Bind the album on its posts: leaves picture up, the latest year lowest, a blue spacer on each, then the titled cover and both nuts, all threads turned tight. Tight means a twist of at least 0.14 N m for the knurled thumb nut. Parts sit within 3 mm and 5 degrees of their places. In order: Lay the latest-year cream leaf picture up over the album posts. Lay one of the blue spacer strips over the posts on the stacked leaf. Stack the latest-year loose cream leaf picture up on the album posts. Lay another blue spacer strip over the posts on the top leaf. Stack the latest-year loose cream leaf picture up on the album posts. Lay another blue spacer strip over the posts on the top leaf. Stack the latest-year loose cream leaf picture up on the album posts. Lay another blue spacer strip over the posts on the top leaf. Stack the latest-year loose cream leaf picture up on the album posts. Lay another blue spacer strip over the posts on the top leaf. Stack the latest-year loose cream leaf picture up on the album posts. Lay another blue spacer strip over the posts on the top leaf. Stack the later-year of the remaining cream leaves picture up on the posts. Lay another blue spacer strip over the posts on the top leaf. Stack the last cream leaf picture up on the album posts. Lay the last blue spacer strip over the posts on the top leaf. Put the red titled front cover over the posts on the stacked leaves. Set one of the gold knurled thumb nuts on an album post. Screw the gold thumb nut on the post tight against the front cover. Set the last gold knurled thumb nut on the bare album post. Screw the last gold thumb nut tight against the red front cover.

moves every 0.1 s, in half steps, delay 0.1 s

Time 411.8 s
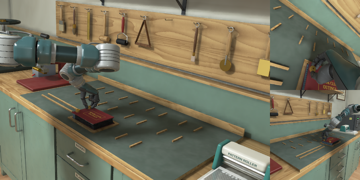C518 R453633592500600501594499534012t514535623i524563625m505560625r490542556l478541551e476556524

R495496506499612498500e459528581
R495494506499612498500t507517494i498488496r500501499
R495494504499592498500
R495494504499560498500
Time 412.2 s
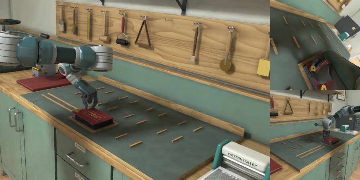C518 R453633593502600500591498458012t514535623i524563625m505560625r490543556l478541551e469562538

R496494501500530500500
hold
hold
Rt505516494
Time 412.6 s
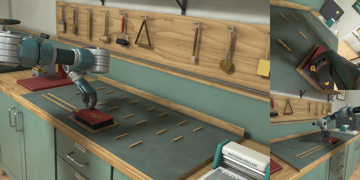C518 R453633593501600499581498441011t515535623i524563625m505559624r490543556l478541551e468563539

Rt503508498i499494499m500497499
Rt500499500i499500500m500501500
Ri500501500m500501500
Rt500498500i500501500m500501500
Rt500498500i500501499m500501499
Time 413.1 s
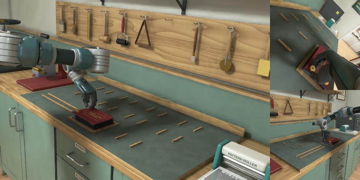C518 R453632593501600499581498442015t514533624i524566626m505562625r490543556l478541551e468563539

Rt500497500i500502499m500503499
Rt500490500i499508499m500510500r500499502l500499503
Rm501511500r500498506
Rt501493501i500503501m501506501r500499504l501498504
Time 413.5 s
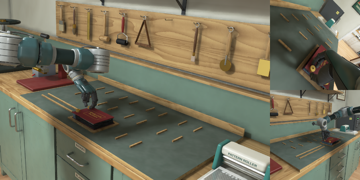C518 R452632593501600499581498442028t514527624i524571625m505569625r490542557l478541553e468563539

Rr500499502l501499504
Ri500498500r500500502l500499504
Rl500500504
Rr500500502l500500502
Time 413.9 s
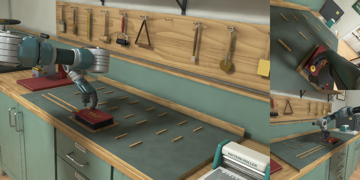C518 R453632593501600499581498442035t515522625i524572625m506572625r490541562l478539558e468563539

Rr500500502
Rt500502500r500499503
Rt500504499i500499500m500499500
R498498499500498500500t501508498i500497499m500496499r499500500l501500499
R498498499500494500500t500500499i500498500m500498500r500500501l501500500
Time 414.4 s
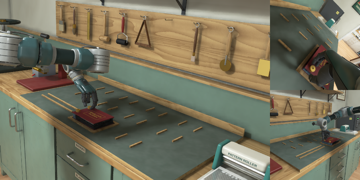C518 R453632593501600499581498442033t515524625i524571625m506572625r490540565l478539559e468563539

R498498499500490500500t500497500
R498500499500482500500l500500501
R498500499500470500500t500498501e508488491
R497498497500450500500
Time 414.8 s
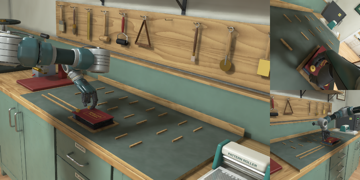C518 R453632593501600499585498448030t515524624i524569625m506570625r490540566l479539559e468563538

R499496496500426500500
R498498494500412500500e529478450
R498500494500408500500
R497498497500422500500
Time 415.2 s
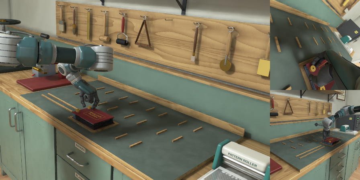C518 R453632592502600500600498499031t515523624i524569625m506570625r490540566l479539560e474557529

R497498497500446500500
R498498499502472499500
hold
hold
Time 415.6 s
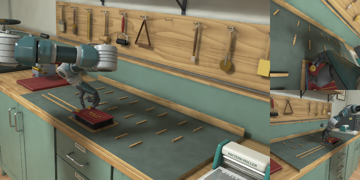C518 R453632592502600501594498533031t515523624i524569625m506570625r490540566l479539560e477556523

Rt500501500
R499500502t500507500i500494500m500494500
R499500504500502500500t500511500i500489500m500489500
R499500504500506500500t500507499i499497500m500497499r500500499l500500499
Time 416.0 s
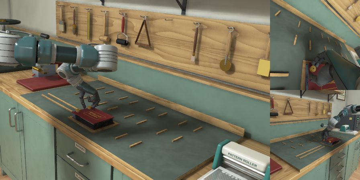C518 R453632593502600501595498532024t515527625i524566625m506566625r490540566l479539560e477556523

R498500501500508500500t501514496i499495498m500495497r500500497l500500497
R496500499500514500500t502521491i498491496m500491495e496496514
R498498499500522500500t503522491i499489496m500489495r500500497l501501497
R498498499500542500500t502519493i498489497m500488496r500500497
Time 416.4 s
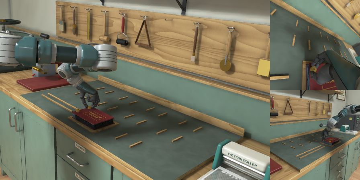C518 R453632593501600501597498523013t515535623i524562625m506564624r490540563l479540557e476556526

R499498498500558500500t502513496i499492498m500490497r500500497l501501498
R498498499499568498500t503514495i498492497m499489496r500500497l500500498
R497500497499570498500r500500497l500500498e475514545
R497500497499572498500t504517493i498492497m499487494l500500498
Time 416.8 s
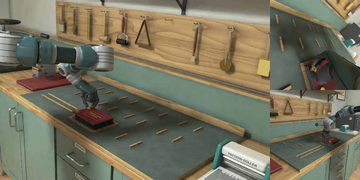C518 R453632594502600500599498485012t514536623i524561624m506564625r490540560l479540554e473559532

R497500497500568500500t504520492i498491497m500486494r500501498l500501498
R497500497500554500500t504520492i498490497m500485494
R497504497498536501500t502515495i499493498m500488496l500501499
R495506497498520501500t502515494i499494498m499489496r499501499
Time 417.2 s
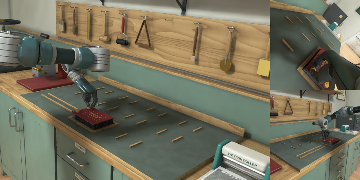C518 R453632594502600499583498444005t515540622i523557623m507563625r491541557l478541552e468562539

Rt502516493i499494498
Rt503517493m499488495r499502499
hold
Rt503516493
Rt502508496i500499499m499493497r500500502l501499501
Rt501493501i500508501m499502499r501497504l500500503
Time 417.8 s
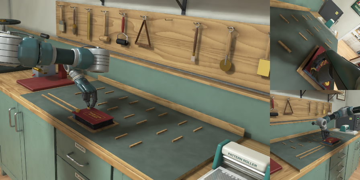C518 R453631594502600499581498441005t515540622i523557624m507563625r490543556l478542551e468563540

Rt500483503i501514502m499508501r500498508l501498507
Rt499480503i501515502m500509501
Rt499480503m500508501r500500504l500499504
Rt500493500i500503500m500503500r500500502
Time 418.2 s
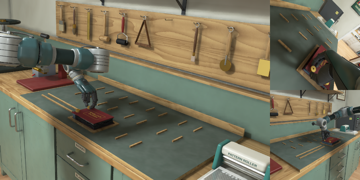C518 R453633593502600498581498441032t515524624i524571625m506571625r490540564l479539558e467563540

Rt501500500
Rt500502500i500499500m500499500
Rt500502500
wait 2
R499480498
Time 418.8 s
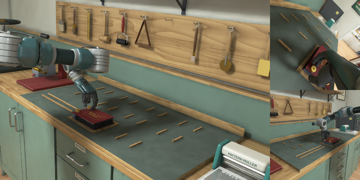C518 R453632593501600499581498441035t515521624i524572625m506572625r490540566l478540559e468563540

R499462496500498500500e506472498
R500454492500492500500e512452492
R499462484500484500500e513452488
R503474474500474500500e518458476
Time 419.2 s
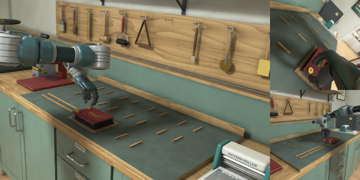C518 R453627593501600499582498443035t515522624i524572625m506572625r490540566l478540559e469558539

R503484468500466500500e523468464
R504490463501462502500
R502490464501460502500
R505490465500460500500
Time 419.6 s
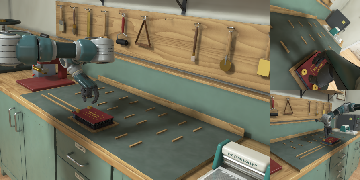C518 R454623586501600500594499465035t515522624i524572625m506572625r490540566l478540559e475551529

R505490465500460500500
R505490465498462501500
R504490463498462501500
R504490463500462500500
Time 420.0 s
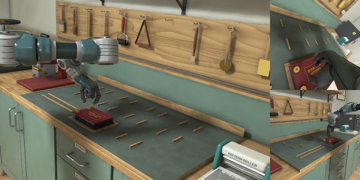C518 R456621579501600499600499492035t515522624i524572625m506572625r490540566l478540559e479549518

R504490463500462500500
R503490466501462502500
R503490466501462502500
R505490465500460500500
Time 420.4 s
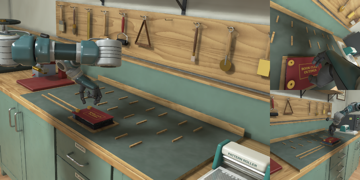C518 R457619573501600500599499516035t515522624i524572625m506572625r490540566l478540559e481549507

R504490463500460500500
R502490464500462500500
R503490466500462500500
R503490466502462499500
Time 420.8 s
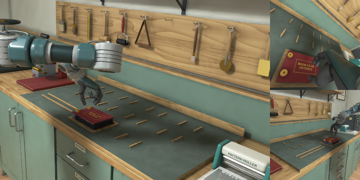C518 R458618566500600500590500543035t515522624i524572625m506572625r490540566l478540559e482549490

R505490467502464501500
R504494472501470502500
R502496479500476500500
R499496488500484500500
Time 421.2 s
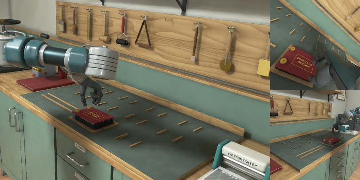C518 R460616559500600500576500565035t515522624i524572625m506572625r490540566l478540559e478550470

R498496492500492500500
hold
hold
R498500499500500500500
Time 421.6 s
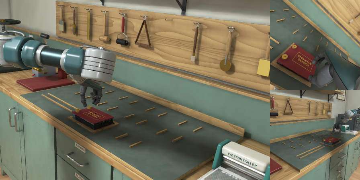C518 R460616558500600500572500569035t515522624i524572625m506572625r490540566l478540559e478550467

hold
hold
hold
hold
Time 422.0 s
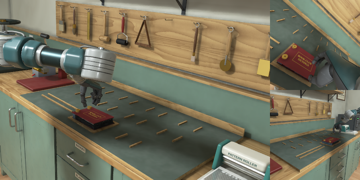C518 R460616558500600500572500570035t515522624i524572625m506572625r490540566l478540559e478550467

hold
hold
hold
hold
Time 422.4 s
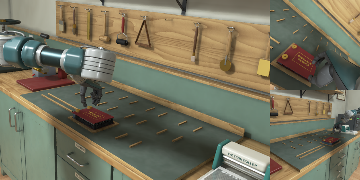C518 R460616558500600500572500569035t515522624i524572625m506572625r490540566l478540559e478550467

done
